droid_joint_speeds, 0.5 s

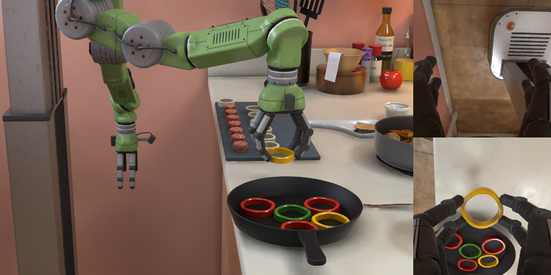R joints 26 -14 74 45 50 -133 10, 465 -383 991, 0 1 -100, 97 23 1, 50, tips 19 -33 146, 18 33 146, -18 33 146, -18 -33 146. L joints 86 -52 38 68 17 -63 20, 86 283 679, 0 0 -100, 0 -100 0, 126, tips 18 74 147, 18 -74 147, -18 -74 147, -18 74 147. Torso joints 829. Base. Camera 259 -1703 1455, 4 95 -31, 100 -4 0

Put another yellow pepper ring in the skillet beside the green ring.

[0.33, 0.51, -0.39, -0.21, -0.11, 0.15, -0.18, 0.72, 0.000, 0.000, 0.000, 0.000, 0.000, 0.000, 0.000, 0.000, 0.000, 0.000, 0.000, 0.000, 0.00, -0.03, 0.06, -0.04, 0.00, 0.01, -0.01, 0.00, 0.000, 0.000, 0.000, 0.000, 0.000, 0.000, 0.000, 0.000, 0.000, 0.000, 0.000, 0.000, -0.002, 0.000, 0.000, 0.000]
